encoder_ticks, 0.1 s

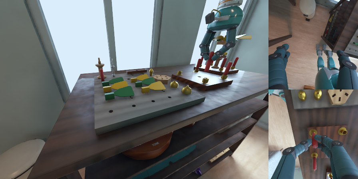R joints 99 131 -85 117 108 -79 20, 307 -522 139, -1 1 -100, 97 -23 -1, 4, tips 0 -11 145, 12 10 146, -12 10 146. L joints 114 74 -53 98 -72 115 -33, 472 243 299, 0 0 -100, 0 -100 0, 126, tips 0 75 145, 12 -74 147, -12 -74 147. Torso joints 409. Base. Head -35 25. Camera 175 -53 170, 74 -52 -42, -57 -82 0
3173,3540,1084,3378,3280,1147,2275,4,0,-11,145,12,10,146,-12,10,146,3342,2887,1447,3164,1234,3355,1671,126,0,75,145,12,-74,147,-12,-74,147,409,0,0,2048,1650,2333

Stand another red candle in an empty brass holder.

3159,3549,1058,3377,3271,1177,2255,0,0,-3,142,12,4,143,-12,4,143,3342,2887,1447,3164,1234,3356,1671,126,0,75,145,12,-74,147,-12,-74,147,409,0,0,2048,1651,2333
